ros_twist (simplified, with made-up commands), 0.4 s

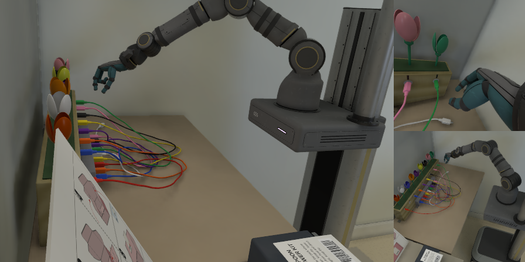R 648 -255 137, 37 24 -90, 70 -70 10, 9, tips 12 24 104, 13 55 105, 5 36 62. Base. Camera 740 907 413, -34 -88 -33, -94 33 10

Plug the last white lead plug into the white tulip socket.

twist: {linear: {x: -0.004, y: -0.007, z: -0.133}, angular: {x: -0.38, y: 0.48, z: 0.36}}
gripper: {position: 0.010}
thumb: {thumb_x: 0.000, thumb_y: 0.000, thumb_z: 0.000}
index: {index_x: 0.000, index_y: 0.000, index_z: 0.000}
middle: {middle_x: 0.000, middle_y: 0.000, middle_z: 0.000}
cmd_vel: {linear: {x: 0.000, y: 0.000}, angular: {z: 0.000}}
